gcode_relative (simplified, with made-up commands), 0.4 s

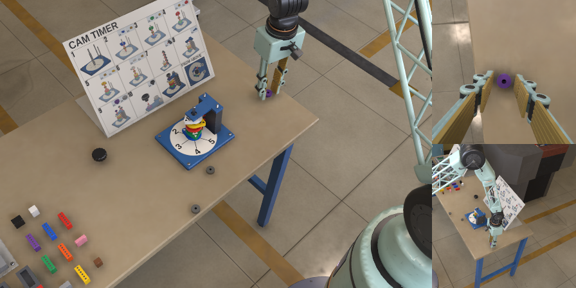R 656 -252 833, 0 0 -100, 21 98 0, 42. Camera 85 585 1860, 41 -43 -80, -68 -73 5

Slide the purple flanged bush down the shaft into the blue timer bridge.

G91 G1 X0.1 Y0.0 Z-0.3 A0.0 B0.0 C0.0 S15.9
